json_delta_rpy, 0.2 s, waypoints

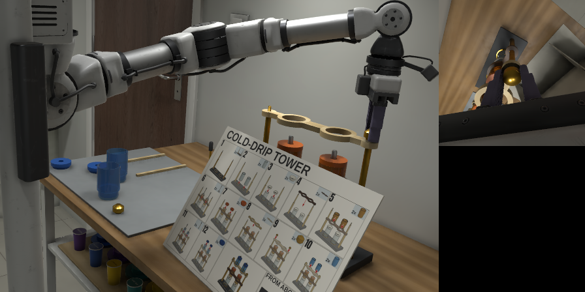R 724 -404 303, 0 0 -100, -85 -52 0, 27. Base. Camera -218 -710 548, 77 56 -30, 60 -79 8

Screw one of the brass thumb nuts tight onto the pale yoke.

{"arm": {"position": {"x": -1.4, "y": -0.1, "z": 0.0}, "rotation": {"roll": 0.0, "pitch": 0.0, "yaw": -0.4}, "grip": 0.34}, "base": {"forward": 0.0, "left": 0.1, "turn_left": 0.0}}
